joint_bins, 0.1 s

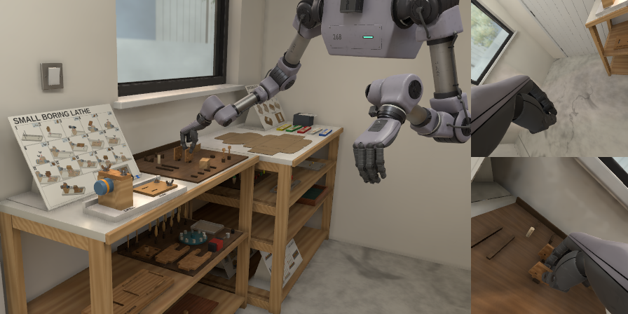R joints -23 42 84 2 -48 80, 310 -628 62, 0 0 -100, 50 -87 0, 1, tips 15 39 124, 21 54 125, 5 54 125, -12 41 59, -27 37 54. L joints -20 10 135 0 -80 0, 345 322 213, -3 16 -99, -100 5 4, 0, tips 14 -41 123, 21 -51 125, 5 -50 125, -11 -51 122, -29 -52 109. Torso joints 787. Base. Camera 1154 927 493, -55 -79 -25, -83 56 4

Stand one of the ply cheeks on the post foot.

126 131 131 130 127 130 0 128 128 128 128 128 128 128 128 128 128 128 128 128 128 128 128 128 128 128 128 128 1 128 128 128 128 128 128 128 128 128 128 128 128 128 128 128 128 128 128 128
